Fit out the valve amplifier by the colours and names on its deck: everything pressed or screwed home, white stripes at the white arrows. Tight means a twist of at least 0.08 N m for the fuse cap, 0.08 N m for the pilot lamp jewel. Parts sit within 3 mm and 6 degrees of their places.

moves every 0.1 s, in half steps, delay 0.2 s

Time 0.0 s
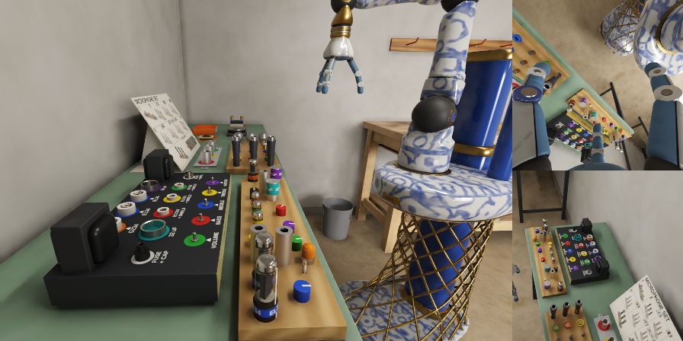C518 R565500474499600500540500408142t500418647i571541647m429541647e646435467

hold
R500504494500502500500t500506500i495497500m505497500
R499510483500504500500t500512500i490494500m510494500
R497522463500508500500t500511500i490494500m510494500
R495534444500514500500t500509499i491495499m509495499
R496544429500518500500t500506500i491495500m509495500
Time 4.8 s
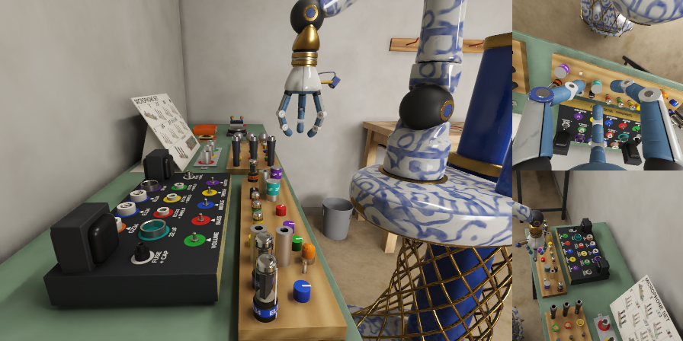C518 R524524415500600500479500402045t500469647i526515647m474515647e596426413

B525519478
B517513484
B510507490
hold
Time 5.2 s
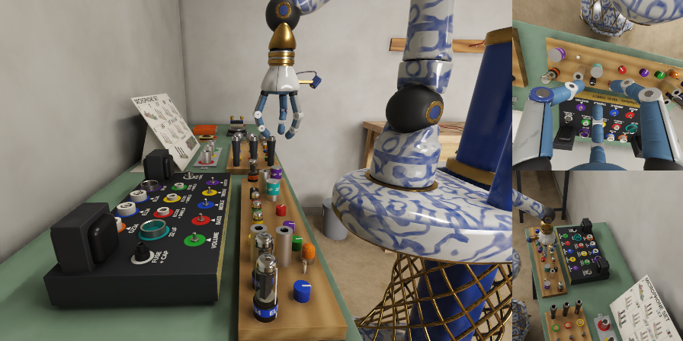C518 R513524411500600500471500404045t500469647i526515647m474515647e586426405

hold
R502514501
R500532500
R500556500
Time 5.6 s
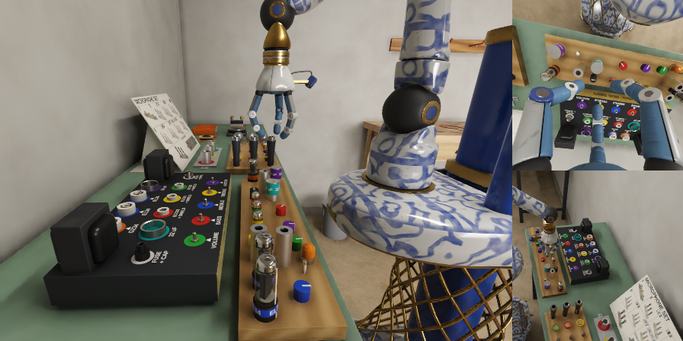C518 R512524411500600500470500405045t500469647i526515647m474515647e585426405

R504576501
R503586503500502500500
R501584503
R502562501
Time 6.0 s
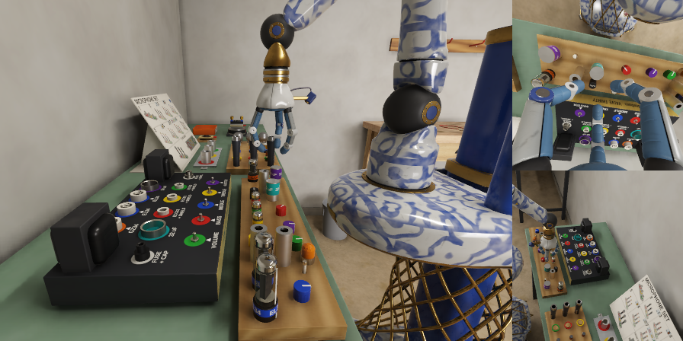C518 R512536411500600500470500405045t500469647i526515647m474515647e578426403

R502540501499500502500
R502518501
R502506501
hold
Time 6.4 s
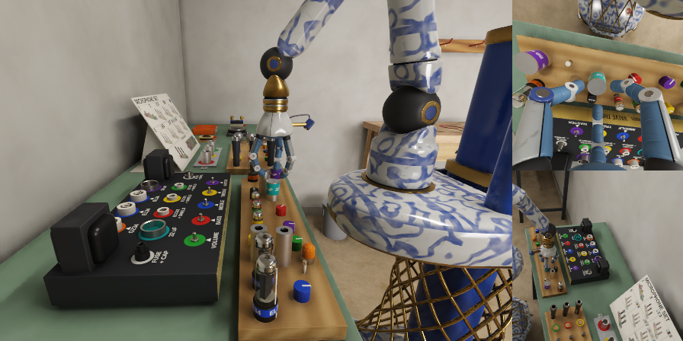C518 R512550412500600500469500405045t500469647i526515647m474515647e567428400

hold
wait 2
R498498499
hold
hold
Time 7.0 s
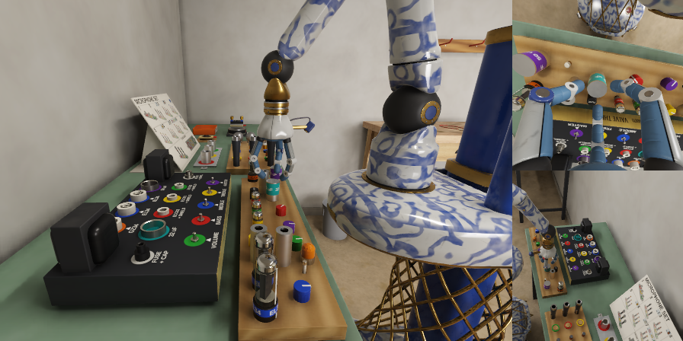C518 R512551412500600500469500405045t500469647i526515647m474515647e566428400

hold
R497506501
R497514501
R497520501
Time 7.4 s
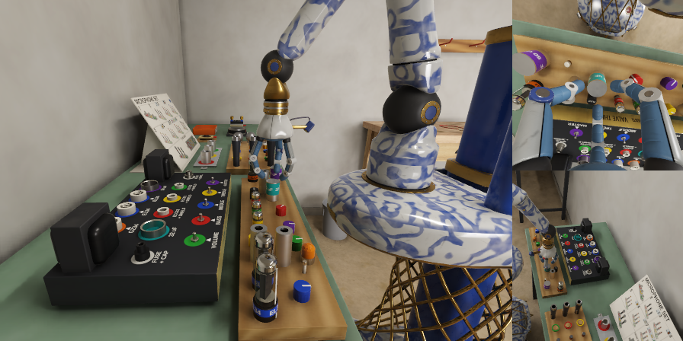C518 R512551412500600500469500405045t500469647i526515647m474515647e566428400

R500522500
R500520500
R500516500
R500508500
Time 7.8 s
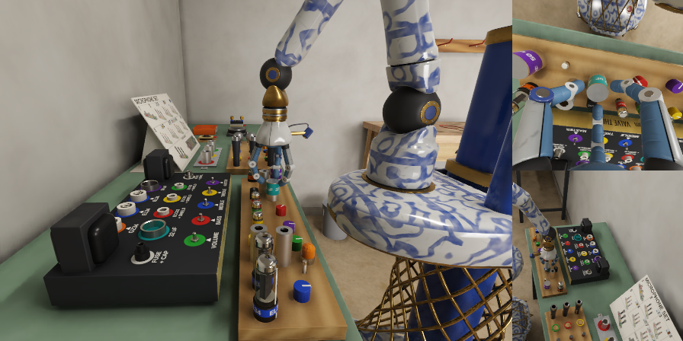C518 R512556412500600500469500405045t500469647i526515647m474515647e561430399

hold
hold
Rt500505500i496497500m504497500
hold
Rt500505500i496497500m504497500
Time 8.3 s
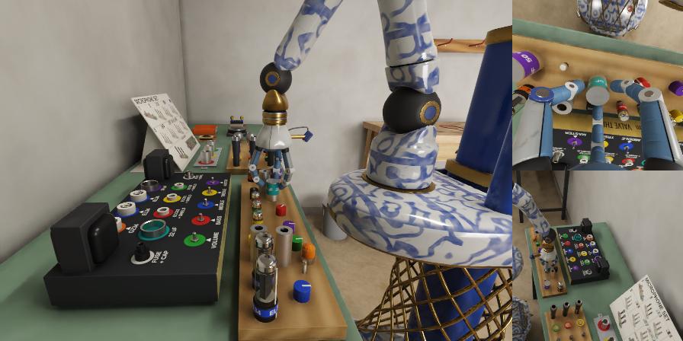C518 R512557412500600500469500405045t500469647i526515647m474515647e560430399

Rt500505500i495498500m505498500
Rt500505500i495498500m505498500
Rt500502500i498499500m505498500
Rt500502499i496497498m504498498
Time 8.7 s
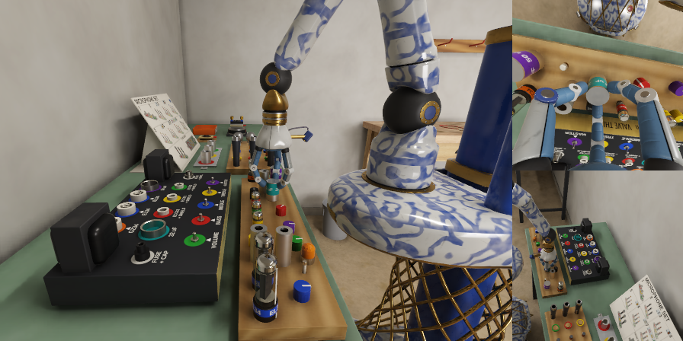C518 R512557412500600500469500405034t500475647i522512647m478512647e560430399

hold
Ri496498498m503498498
Rt500503499
hold
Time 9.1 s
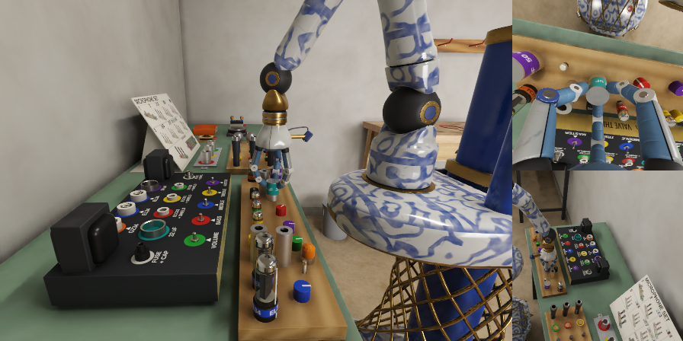C518 R512557412500600500469500405031t500476647i521511647m480512647e560430399

hold
R499484497
R492464493
R474440477
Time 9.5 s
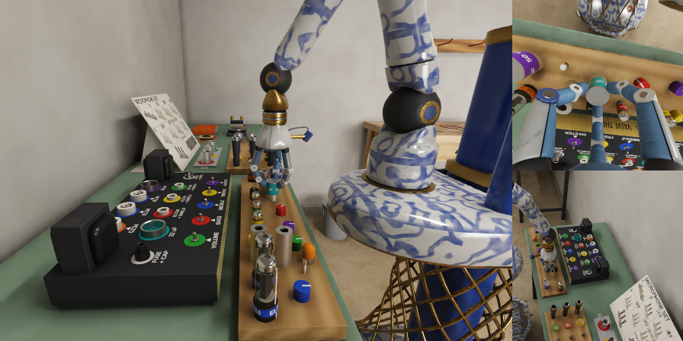C518 R512557412500600500469500405031t500476647i521512647m479512647e560430399

R451422457
R431432435
R417454420
R408478415
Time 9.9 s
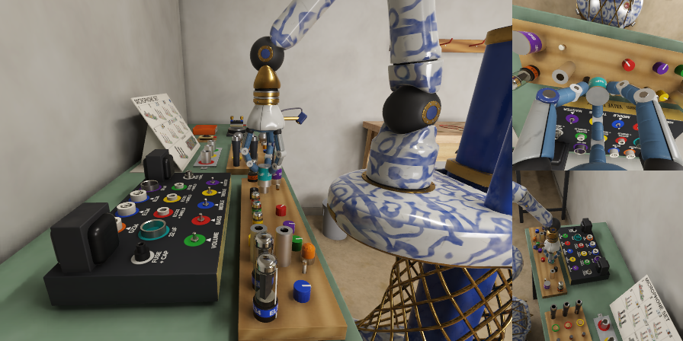C518 R504543405500600500469500405031t500476647i521512647m479512647e567428399

R407492413500500500500
R407500413
R408502413e432542450
R407502413e433548449
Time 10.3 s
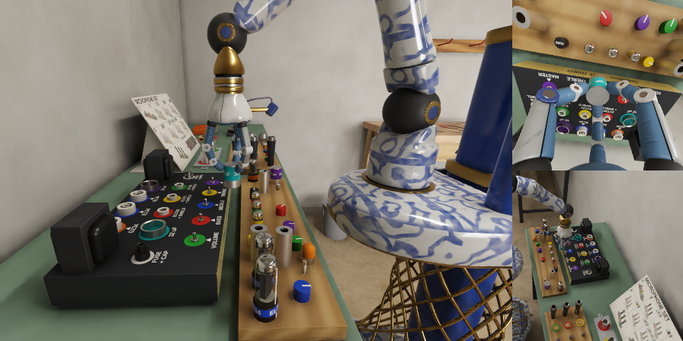C518 R485539386501600501469501405031t500476647i521512647m479512647e556432391

R407500413
R413502419
R421504428
R440514445
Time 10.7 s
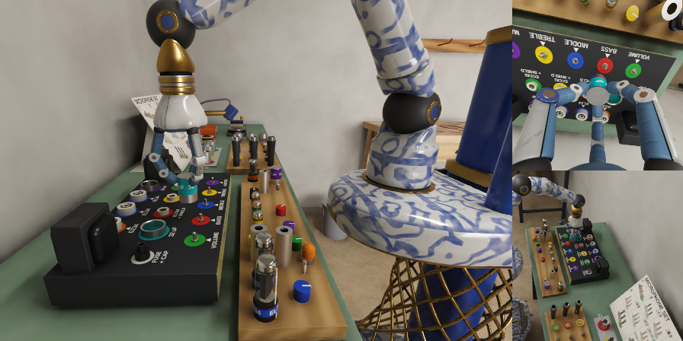C518 R465539367501600501469501405031t500476647i521512647m479512647e541443381

R463520465
R483514486
hold
hold
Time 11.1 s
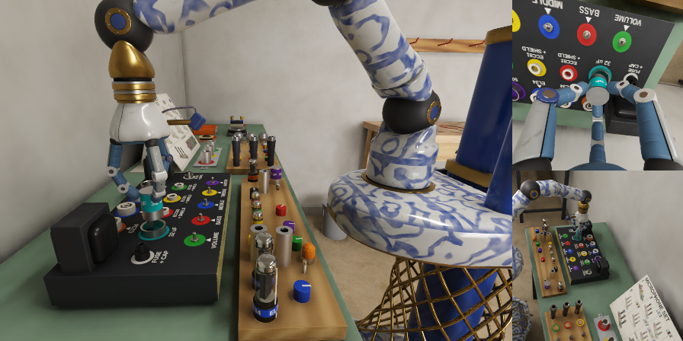C518 R454542356501600500470501405031t500476647i521512647m479512647e530454375

R500500500
hold
hold
R501500498
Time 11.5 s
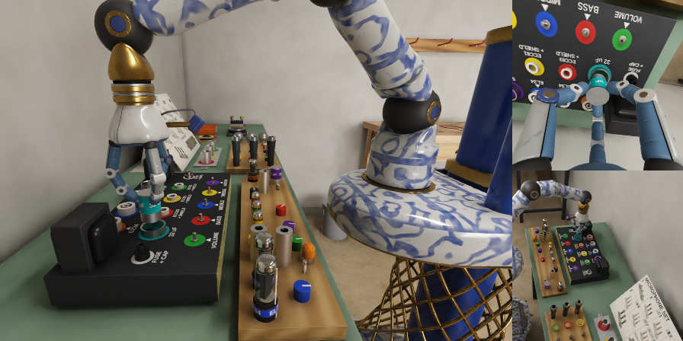C518 R454542356500600500469500405031t500476647i521512647m479512647e530455374

R501504496
R503506497
R503506497
R503508499502500501500
R501512498
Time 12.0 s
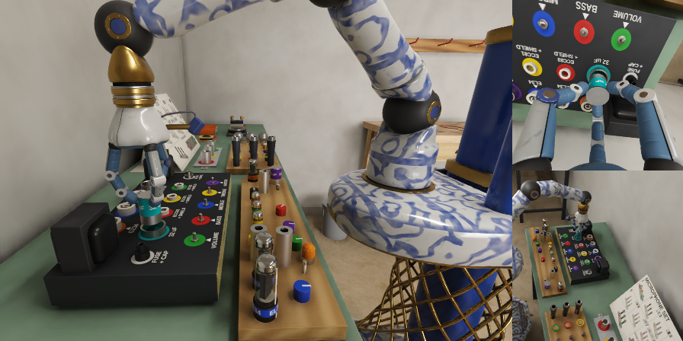C518 R454543356500600500469500405031t500476647i521512647m479512647e530455374

R500512500
R500510500
Ri498497499m503498499
hold
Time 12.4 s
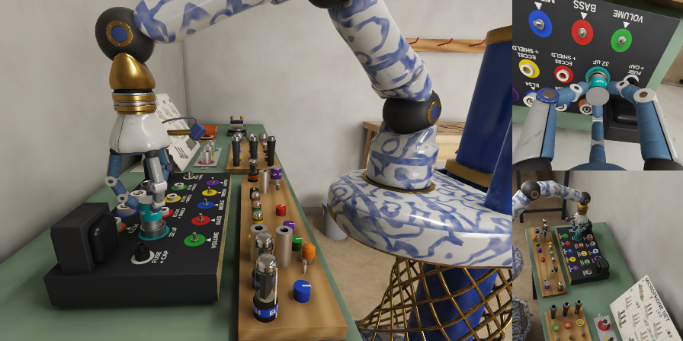C518 R455545355500600501469501405031t500476647i521512647m479512647e530456373

hold
Rt500510496i488493495m512493495
R499502502t500520490i476486486m524486485
Rt500530482i465480473m535480473
R500502500t500530482i465480472m535479472
Ri465480474m535479473
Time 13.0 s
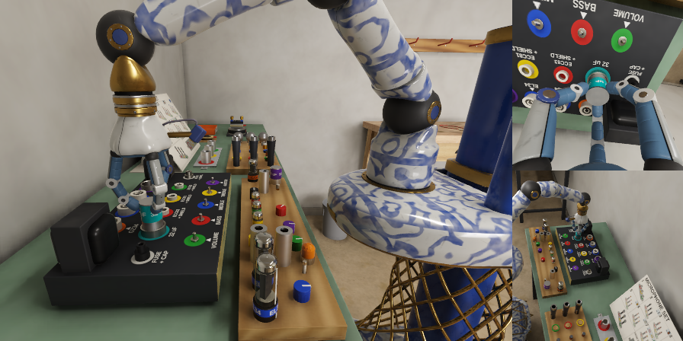C518 R455546355500600501469501405028t500478646i520511646m481511646e529456373

Rt500529483
R500502500
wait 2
R500504500
R500510500
R500516500
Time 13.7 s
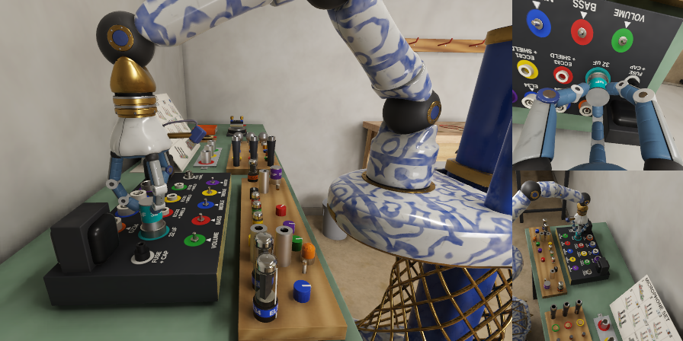C518 R455546355500600501469501405028t500478645i519511645m481511646e529456373

R500522500
R500524500
R500530500
R500532500
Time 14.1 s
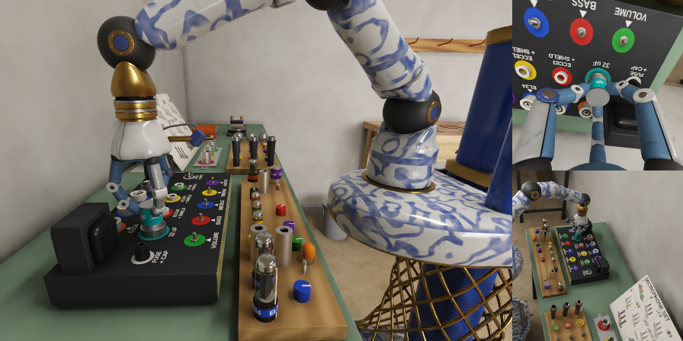C518 R455548355500600501469500405028t500479645i519511645m481511646e529456373

R500528500
hold
hold
R500514500t500515494i480489490m520488490
R500502500t500500501i499500500m501500500
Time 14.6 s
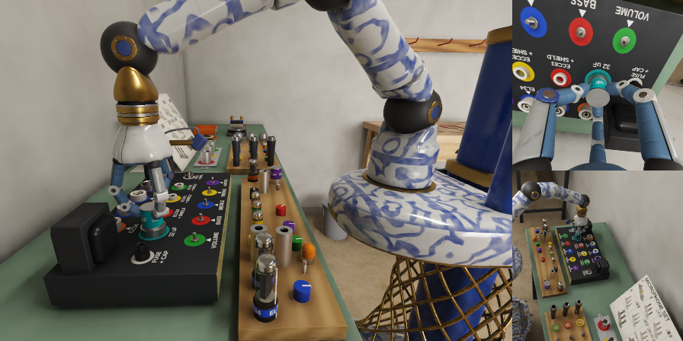C518 R455549355499600500469500405027t500479645i519511645m481511645e529457373

R500502500t500499500i501500500m499500500
R500504500501500498500t500499499i501500500m499500500
hold
hold
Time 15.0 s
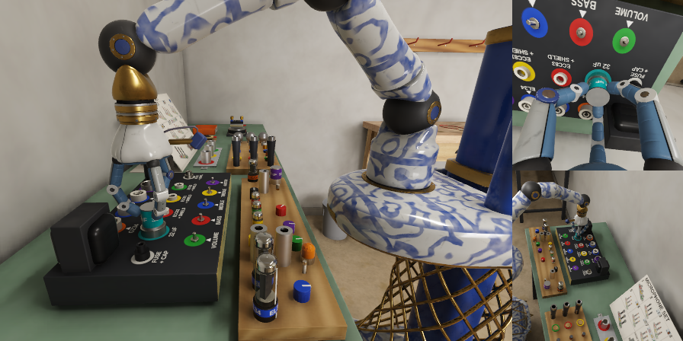C518 R455549355500600501469501405032t500476646i521512646m479512646e529457373

hold
hold
Ri499500499m501500499
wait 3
R500484500i498500500
R503464499500502500500
R510438495500506500500i498499500m502499500
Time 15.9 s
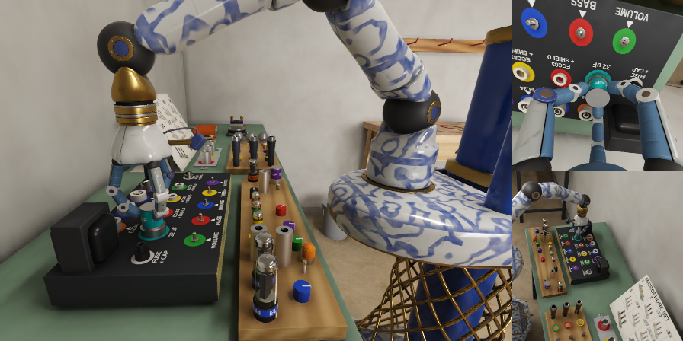C518 R455549355501600501469501405033t500476645i521512645m479513645e528457373

R525418489500514500500i501500500m499500500
R549408480500528500500t500498501i503501501m498501501
R573410469500542500500m497501501e574444493
R591428460500550500500t500497501e583446491
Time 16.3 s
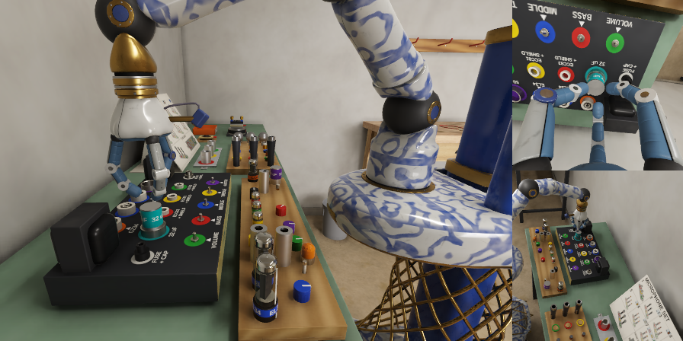C518 R457537354500600501464501407031t500476645i520512645m480512645e533452374

R598452456500554500500t500498501i502501501m498501501e581452497
R598476456501558498500
R601496455501558498500
R603518456501558498500
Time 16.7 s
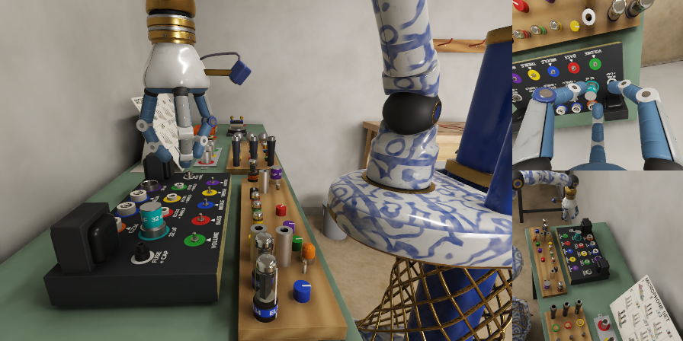C518 R475521346499600500434500425037t500473646i523513646m477513646e551440373

R601538455500558500500
R598564456500556500500
R596584458501554498500
R578590467501544498500
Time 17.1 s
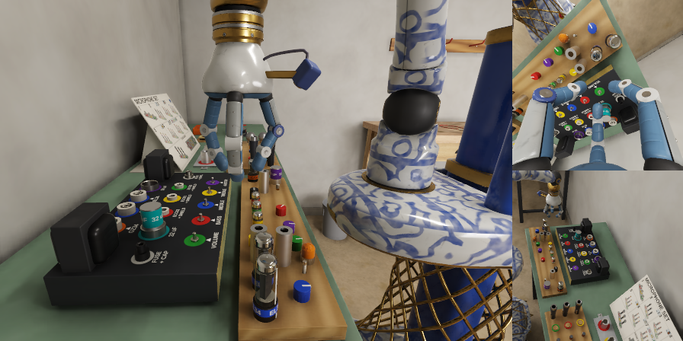C518 R498524336499600500408500460038t500473646i524514647m477514647e564434375

R556592476500534500500
R534592486498520499500
R515584494498508499500e485524457
R503564499
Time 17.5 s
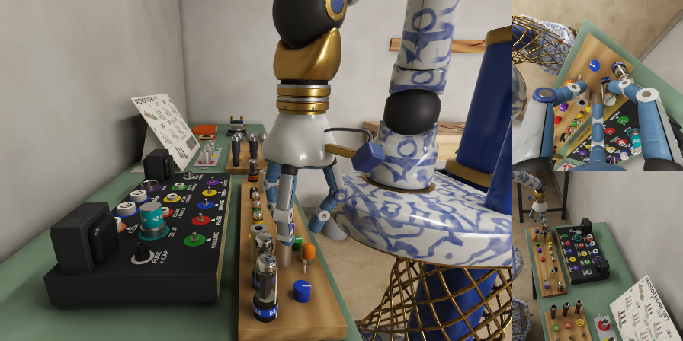C518 R516547329500600501400500495038t500473646i524514647m477514647e568436367

R500544500
R499522502
hold
hold
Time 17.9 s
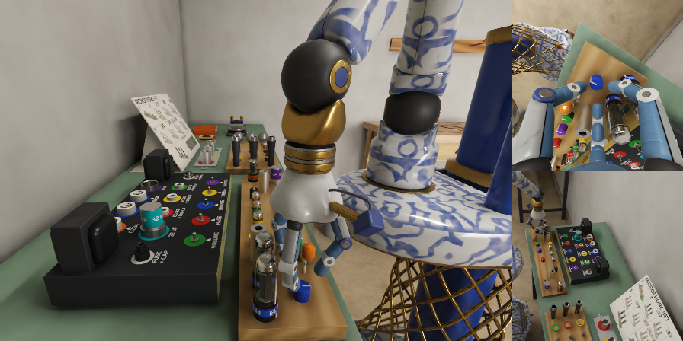C518 R517559328500600500400500497039t500473646i524514647m477514647e565439361

R503502499
R503506497
R504510495
R503516497
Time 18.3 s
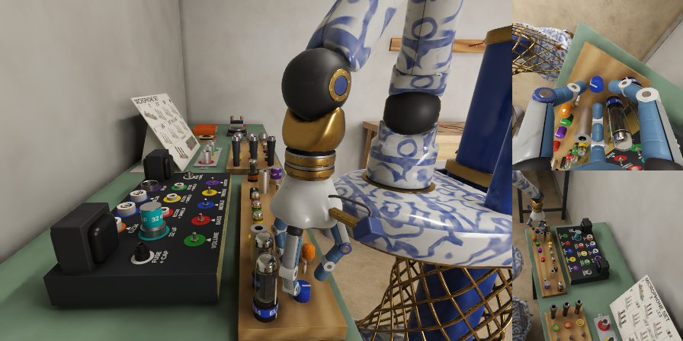C518 R517560328500600500400500497039t500473646i524514647m477514647e565440361

R503518499
R500518500
R500514500
R500508500
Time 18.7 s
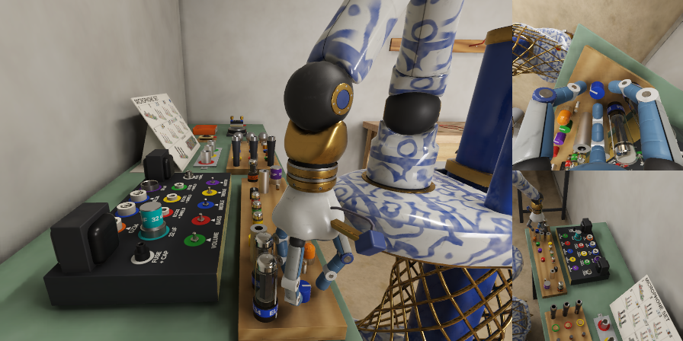C518 R517564327500600500400500497039t500473646i524514647m477514647e564441359

hold
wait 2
Rt500505500i495497500m504497500
hold
Rt500505500i495497500m505497500
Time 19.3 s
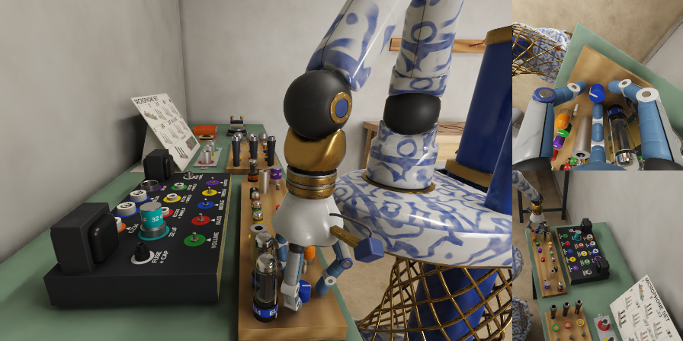C518 R517565327500600500400500497039t500473646i524514647m477514647e563442358

Rt500505500i495497500m505497500
Rt500505500i495497500m505497500
Rt500505500i495497500m505497500
Rt500501500m501500500
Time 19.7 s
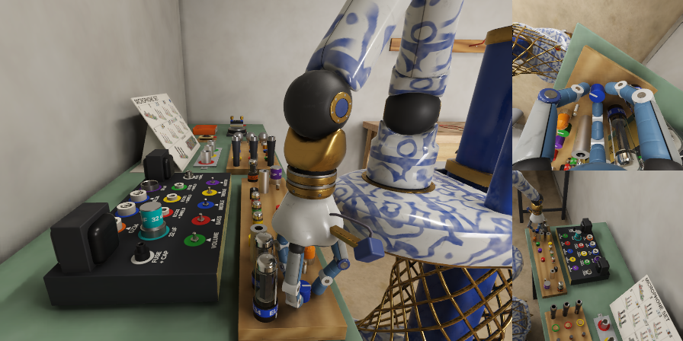C518 R517565327500600500400500497026t500479646i518510647m481511647e563442358

Rt500502499i495498498m505498498
hold
Ri496498497
hold
hold
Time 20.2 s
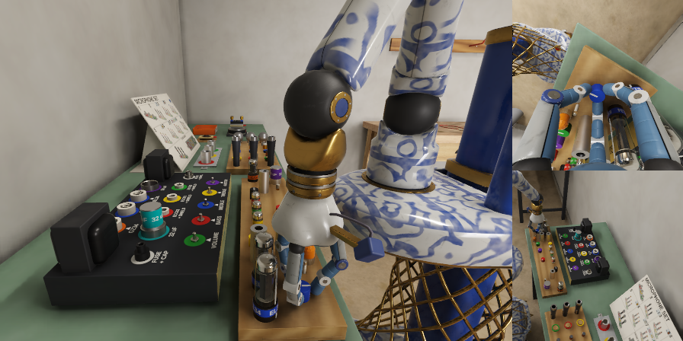C518 R517565327500600500400500497021t500481647i515509647m484509647e563442358

R500484500
R500464500
R500436500
R499414502t500503499i497498499m504497498
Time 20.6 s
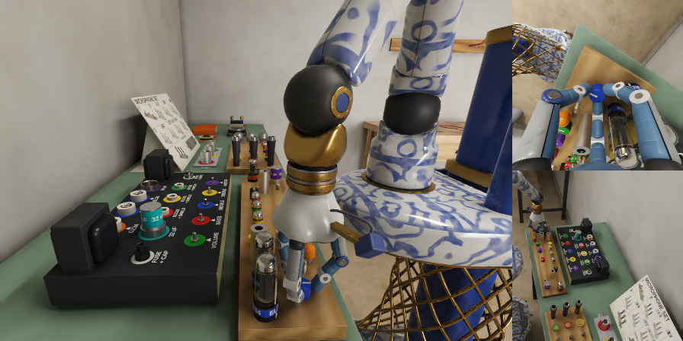C518 R517563327500600500400500497021t500481647i516509646m484509647e563441359

R492406512
R481410527
R460430550
R443454572
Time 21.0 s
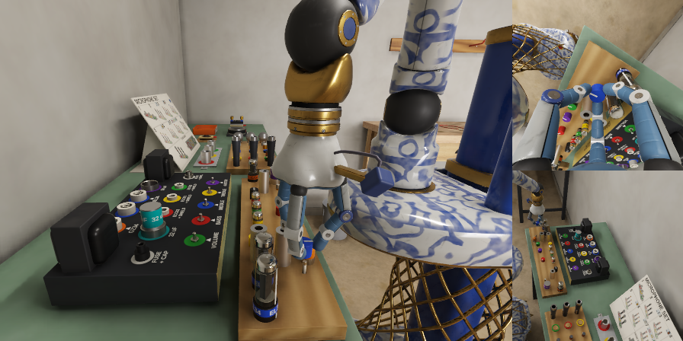C518 R516545329500600499400500497021t500481647i516509647m484509647e569435368

R430478586
R425494593
R424500597
R426502598
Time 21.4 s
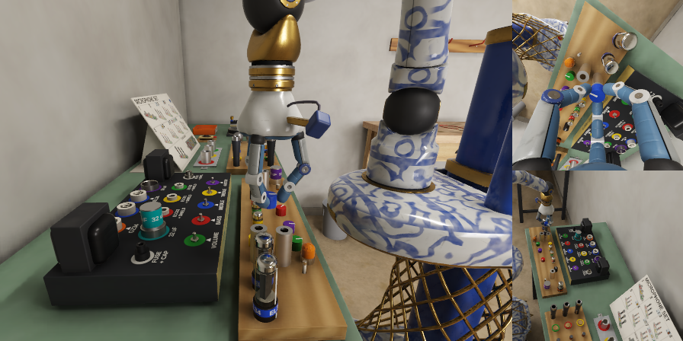C518 R501536348500600499400500497021t500481647i516509647m484509647e566432377

R425506595e456516500
R425514593
R428538590
R437562583
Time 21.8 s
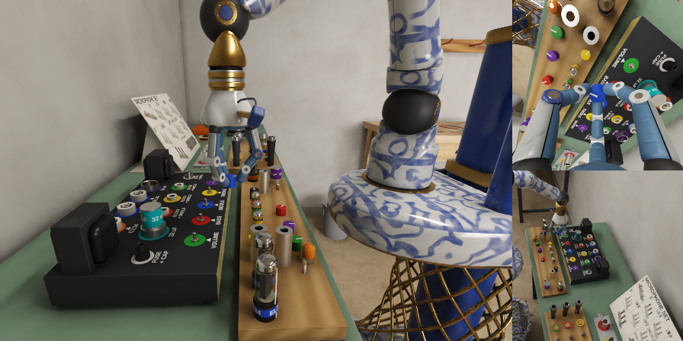C518 R487537366500600500400500496021t500481647i516509647m484509647e559434378

R452560562
R471544537
R488524517
hold
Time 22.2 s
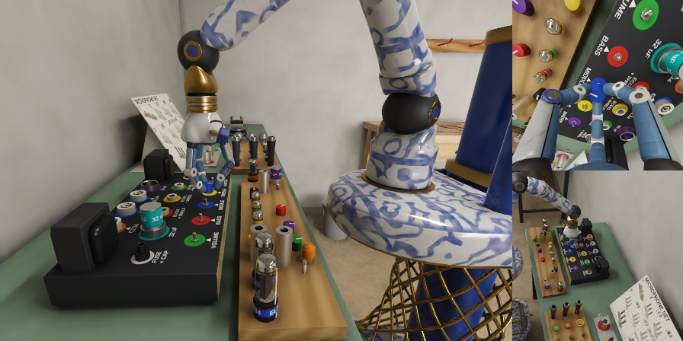C518 R474549383501600500400501496021t500481647i516509647m484509647e542443379

hold
hold
R498502499
R498506499
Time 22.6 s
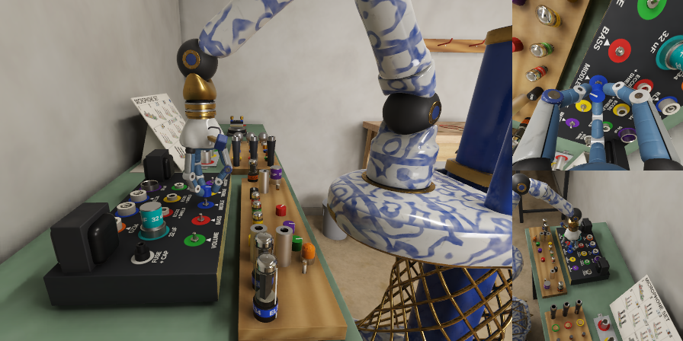C518 R473550383500600500400500497021t500481647i516509647m484509647e542443379

R498510499
R500514500
R500518500
R500520500
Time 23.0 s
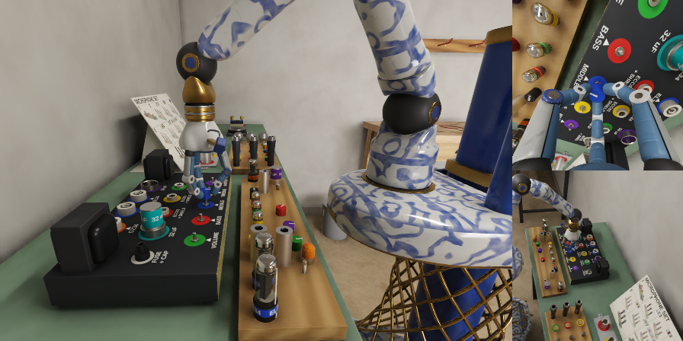C518 R473552383500600500400500497021t500481647i516509647m484509647e541444378

hold
R501504498
hold
R502500501
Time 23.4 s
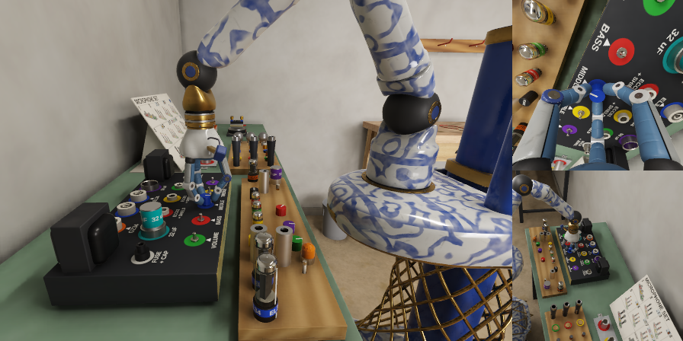C518 R473555383500600500400500497021t500481647i516509647m484509647e539445378

Rt500507497i492497497m508494496
R500500500t500519490i477488486m523486485
Rt500531479i463479468m537478467
Rt500537471i457475455m543475454
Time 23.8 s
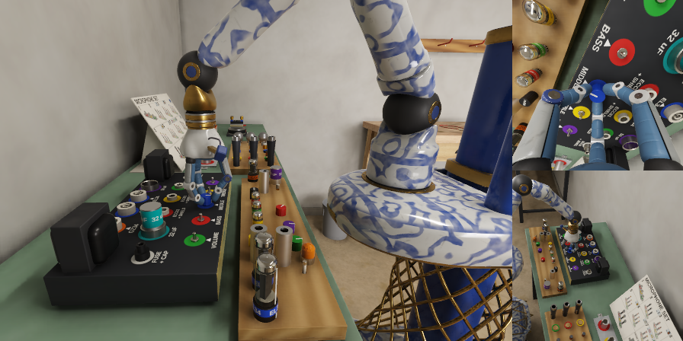C518 R473555383500600500400500497020t500482646i515509647m484509647e540445378

R500500500i458476456
Rm543475454
R500502500t500535474
hold
